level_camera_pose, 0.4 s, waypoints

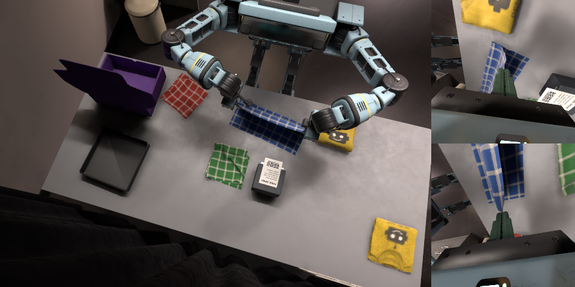R 32 1191 564, 11 98 14, -40 18 -90, 1. L 330 1189 429, -2 98 20, -34 18 -92, 1. Base. Camera 2142, -4 95 30, 100 4 0
R508798391511598514460518410001 L582797357498598520466518408001 B500500500

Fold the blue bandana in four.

R504807383520595523461529413000 L579806349496595531469528409001
